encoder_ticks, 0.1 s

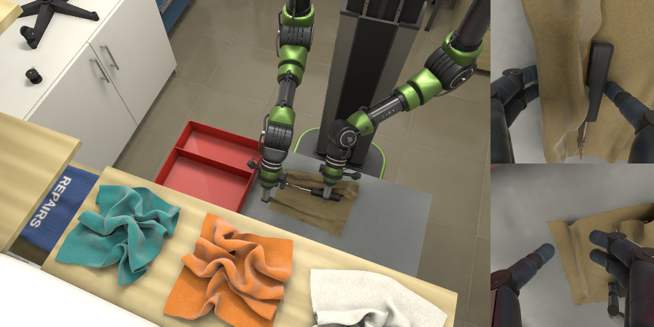R joints -10 -6 91 -9 -47 -156, 486 -146 75, 0 11 -99, -99 13 1, 38, tips 0 -28 146, 12 27 147, -12 27 147. L joints -43 -7 84 -36 -52 -118, 385 10 23, 1 0 -100, 100 6 1, 68, tips 0 44 145, 12 -42 147, -12 -42 147. Torso joints 796. Base. Camera 951 33 1183, -42 -24 -88, -38 92 -8
1931,1984,3088,1942,1513,276,38,0,-28,146,12,27,147,-12,27,147,1561,1968,3003,1638,1453,708,68,0,44,145,12,-42,147,-12,-42,147,796,0,0,2048

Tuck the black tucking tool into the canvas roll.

1931,1984,3088,1942,1513,275,38,0,-28,145,12,27,147,-12,27,147,1556,1963,3007,1636,1450,713,68,0,43,145,12,-42,147,-12,-41,147,796,0,0,2048
